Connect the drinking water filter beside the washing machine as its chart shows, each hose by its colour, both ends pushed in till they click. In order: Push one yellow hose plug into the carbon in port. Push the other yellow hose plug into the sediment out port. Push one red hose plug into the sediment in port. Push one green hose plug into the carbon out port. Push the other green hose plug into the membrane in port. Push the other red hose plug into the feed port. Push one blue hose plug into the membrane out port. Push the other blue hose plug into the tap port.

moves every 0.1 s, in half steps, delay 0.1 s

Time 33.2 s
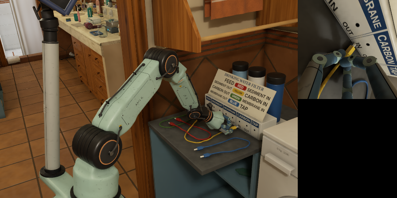C523 R588677573574560530560459431008t500487647i493496632m487507647e507571514

Rt500509498m508495500
Rt500507501m507494498
Rt500508501m507492496
Rt500510500m508490493
Rt500512498m506489493
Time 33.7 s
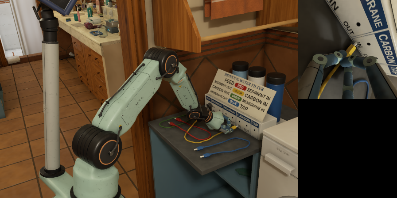C523 R587677572574560530561459432003t500490647i493497633m492507649e507571514

Rm505487493
Rt500511494m505485492
Rt500509492m506482491
hold
hold
hold
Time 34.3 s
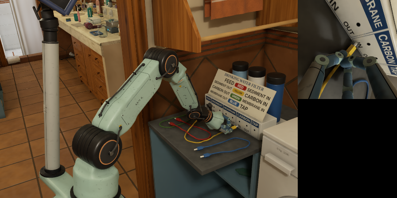C523 R587677573574560530561459432003t500491647i492496632m492506647e507570514

Rt500503499m503498500
Rt500505498m504497499
R497496497t500507497m505496499
R491490494499500502500t500509496m507493497
R484480492t500510496m508490496
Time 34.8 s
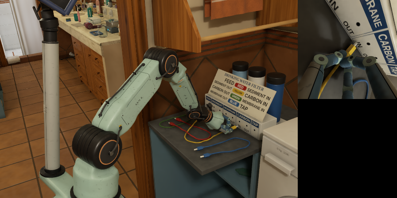C523 R587677572574560530560459432003t500490647i492496632m492507648e507570514

R480472486499498504500t500511495m508488493
R488464482496492509500
R497462481494490515500
R511478489495492513500
R520496497497494507500
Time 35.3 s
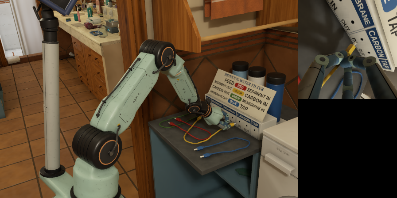C523 R583669568568566532566462436002t500491647i492497632m493506648e504561508

R514504501499496504500
R506500500
hold
hold
hold
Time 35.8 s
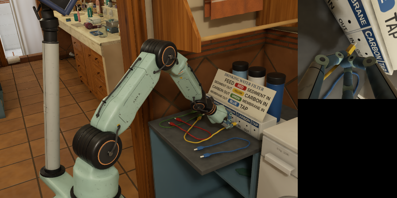C523 R586669568565568533570463438002t500491647i492497632m493506648e506561507

R503498503
R505496504
R507496505
R509494506
R509496506
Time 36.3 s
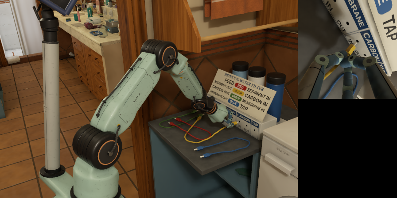C523 R587668569565569533569463438002t500491647i492497632m493506648e506561507

R509500506
R509502506
R507504505
R507504505
R507502503t500499500m501500499
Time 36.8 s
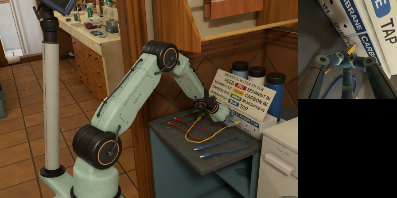C523 R589668570565569533570463438000t500493647i492497631m492504647e507562508

R507500503t500499499m502501498
R507498503
Rt500501499
Rt500503499m501499500
Rt500504499
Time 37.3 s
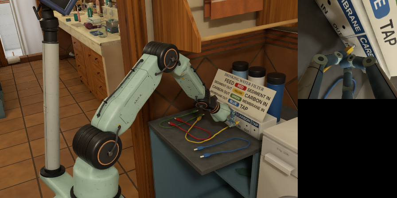C523 R591668571565569533570463438002t500490647i492496631m493505646e507563508

Rt500506499
Rt500504499m500499500
Rt500501500
Rt500500499
hold
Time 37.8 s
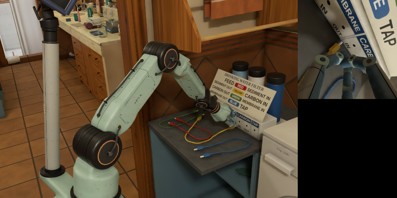C523 R591668571565569533569463438001t500492647i492497632m493505647e507563508

hold
Rt500494500i494496490m494503500
Ri492495489
Rt500495500i493495489m495503500
Ri496497490
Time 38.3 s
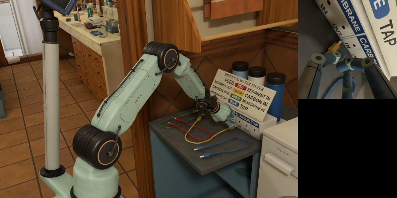C523 R591668571565569533569463438013t500486647i486492623m488507647e507563508

Ri498498492
Ri498499493
Ri499500493
Ri499500493
Rt500501499i500500493
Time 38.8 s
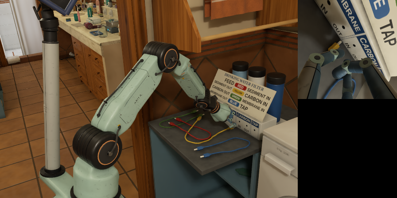C523 R591668571565569533569463438018t500485647i483490610m487508647e507563508

Rt500502499
Rt500503498
Rt500503498
R499500502t500502498
R492502503501500498500t500502498
R483502504501500496500t500502498
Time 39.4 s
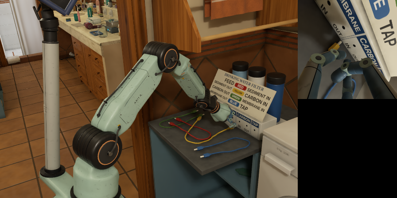C523 R591668571565568533569463438015t500489644i483490605m487508647e507563508

R474502505503500493500t500502498
R467502507506500490500
R471506508506500490500t500501499
R480510507504500491500
R492508503502500494500t500500499
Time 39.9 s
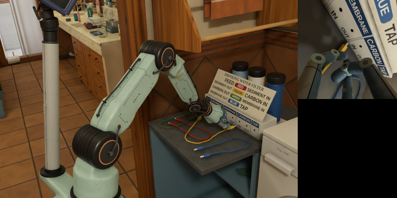C523 R584669573570562535567461437014t500491641i483490605m487508647e504562510

hold
R500500500
hold
Rt500498500m498501500
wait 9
R503510503
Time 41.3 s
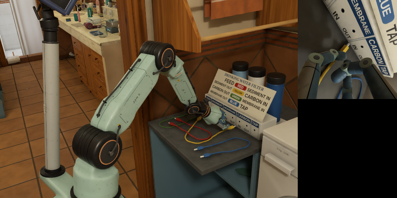C523 R583670573571560536566460436016t500489640i483490605m485509647e504563511

R506522507
R510528508
R512530507
R510526502
R508520501
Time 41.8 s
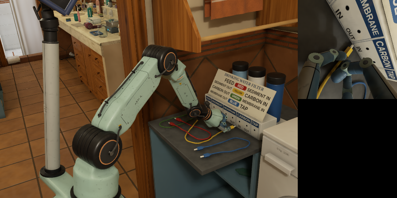C523 R585675575571560536566460436016t500489640i483490605m485509647e507568513

R504514501
R502510501
Rm493497502
Rm489496503
Rm484495504
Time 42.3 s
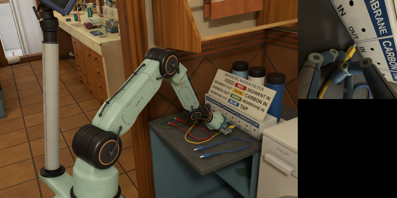C523 R586678575571560536566460436014t500489640i483490605m490510645e508571514

Rm480494504
Rt500507500m492493503
Rm502487500
Rt500507500m503486500
R499508502t500511495m502484499
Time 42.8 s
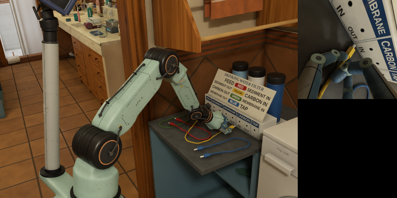C523 R586677575572560536566460436012t500492642i483490605m489508647e508570514

Rt500515491m502482498
Rt500515491m504480496
Rm505480493
Rm505480492
Rt500513492m502482493
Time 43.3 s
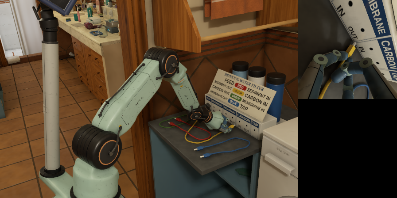C523 R586677575572560536566460436010t500493644i483490605m491508650e508570514

hold
hold
Rt500491500i503502510m498501500
Rt500487500i506503512m495502500
Rt500487501i505503512m490502499
